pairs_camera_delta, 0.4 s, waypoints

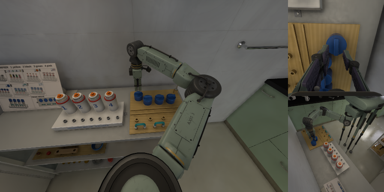R -42 -65 662, 0 71 70, -10 -70 71, 32. Base. Head -5 45. Camera 547, 0 -71 -71

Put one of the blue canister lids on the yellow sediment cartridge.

position x=+0 y=+36 z=+37 rotation rx=+0.2 ry=+1.2 rz=+1.1 | base forward=+0 left=+0 turn_left=+0.0
